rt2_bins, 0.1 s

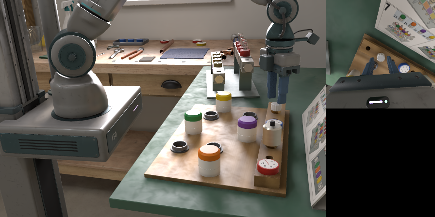R 578 77 78, 0 0 -100, 46 -89 0, 37. Base. Camera 483 -825 397, -21 91 -36, 98 21 -6

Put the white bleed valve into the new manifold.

0 129 127 123 128 128 128 170 128 128 128
